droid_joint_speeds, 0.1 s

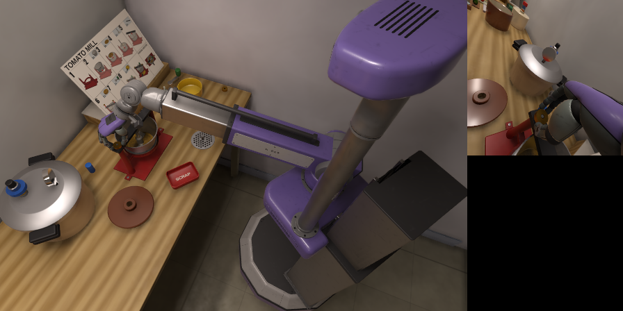R joints -43 101 186 23 -69 -38, 540 565 206, 1 3 -100, 20 98 3, 25, tips 15 27 123, 23 68 123, 6 67 124, -9 32 78, -18 33 70. Torso joints 600. Base. Camera -187 559 1069, 45 -31 -84, -55 -84 2

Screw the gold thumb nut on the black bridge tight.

[0.00, 0.00, 0.000, -0.03, 0.01, 0.05, 0.89, -0.001, -0.017, -0.003, 0.000, -0.013, 0.000, 0.000, 0.024, -0.003, 0.000, 0.000, 0.000, 0.000, 0.000, 0.000, 0.000, 0.000, 0.000, 0.00]
